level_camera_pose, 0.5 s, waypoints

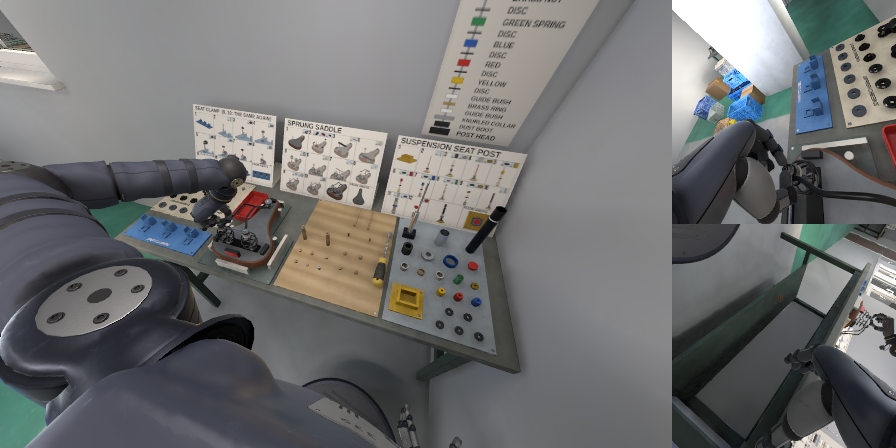R 233 745 -12, 52 30 80, -86 22 47, 96, tips 15 -12 123, 21 106 124, 4 106 125, -13 107 122, -28 104 102. L -363 524 458, 0 100 1, 99 0 15, 1, tips 18 -33 107, 19 -55 108, 7 -43 74, -10 -40 66, -21 -39 60. Head 32 49. Camera 1447, 0 75 66, 100 0 0
R558686247552530580414522547096t500500500i500500500m500500500r500500500l500500500 L409631364500600501599500515001t500500500i500500500m500500500r500500500l500500500 E500500

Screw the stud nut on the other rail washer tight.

L409631365500600500562500422001t501495498i501505497m500500495r500500495l500500496
